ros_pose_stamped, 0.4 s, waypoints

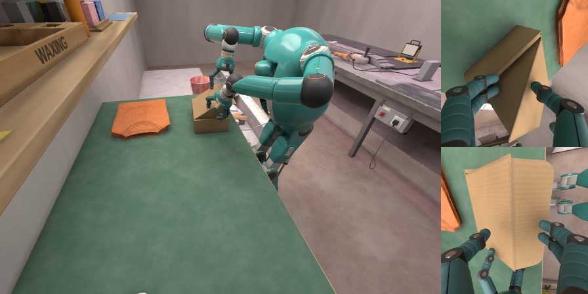R 377 11 189, 17 -1 -99, -98 5 -17, 80, tips 0 -49 146, 12 48 147, -12 48 147. L 437 120 119, 22 -59 -78, 66 -50 56, 52, tips 0 36 146, 12 -34 147, -12 -34 146. Base. Camera 620 976 585, -19 -76 -62, -97 23 1
right_pose: {position: {x: 0.3774, y: 0.0114, z: 0.1886}, orientation: {x: -0.686, y: 0.723, z: -0.062, w: 0.056}}
right_gripper: {position: 0.0796}
right_thumb: {thumb_x: 0.0000, thumb_y: -0.0491, thumb_z: 0.1457}
right_index: {index_x: 0.0115, index_y: 0.0476, index_z: 0.1466}
right_middle: {middle_x: -0.0115, middle_y: 0.0475, middle_z: 0.1466}
left_pose: {position: {x: 0.4369, y: 0.1202, z: 0.1191}, orientation: {x: 0.866, y: 0.372, z: -0.016, w: 0.332}}
left_gripper: {position: 0.0521}
left_thumb: {thumb_x: 0.0000, thumb_y: 0.0356, thumb_z: 0.1457}
left_index: {index_x: 0.0115, index_y: -0.0336, index_z: 0.1466}
left_middle: {middle_x: -0.0115, middle_y: -0.0336, middle_z: 0.1464}
base: {forward: 0.0000, left: 0.0000, turn_left: 0.000}

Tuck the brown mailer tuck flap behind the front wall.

right_pose: {position: {x: 0.3880, y: 0.0116, z: 0.1487}, orientation: {x: -0.687, y: 0.722, z: -0.061, w: 0.059}}
right_gripper: {position: 0.0798}
right_thumb: {thumb_x: 0.0000, thumb_y: -0.0487, thumb_z: 0.1455}
right_index: {index_x: 0.0115, index_y: 0.0479, index_z: 0.1466}
right_middle: {middle_x: -0.0115, middle_y: 0.0479, middle_z: 0.1466}
left_pose: {position: {x: 0.4392, y: 0.1323, z: 0.1287}, orientation: {x: 0.866, y: 0.373, z: -0.017, w: 0.332}}
left_gripper: {position: 0.0483}
left_thumb: {thumb_x: 0.0000, thumb_y: 0.0327, thumb_z: 0.1456}
left_index: {index_x: 0.0115, index_y: -0.0337, index_z: 0.1465}
left_middle: {middle_x: -0.0115, middle_y: -0.0326, middle_z: 0.1464}
base: {forward: 0.0001, left: 0.0001, turn_left: 0.000}
